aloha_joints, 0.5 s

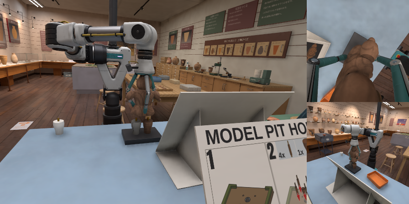R joints 107 12 -92 71 -81 93 59, 593 72 134, 0 0 -100, -100 0 0, 54, tips 0 -41 199, 26 15 198, -24 15 198. Torso joints 254. Base. Camera 1269 -112 349, -91 31 -26, 31 95 6
[1.864, 0.205, -1.606, 1.238, -1.418, 1.622, 1.038, 0.31, 0.000, -0.041, 0.199, 0.026, 0.015, 0.198, -0.024, 0.015, 0.198, 0.254, 0.000, 0.000, 0.000]

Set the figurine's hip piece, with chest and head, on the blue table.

[1.848, 0.235, -1.613, 1.100, -1.428, 1.628, 0.870, 0.22, 0.000, -0.011, 0.192, 0.017, -0.007, 0.193, -0.016, -0.007, 0.193, 0.254, 0.000, 0.000, 0.000]
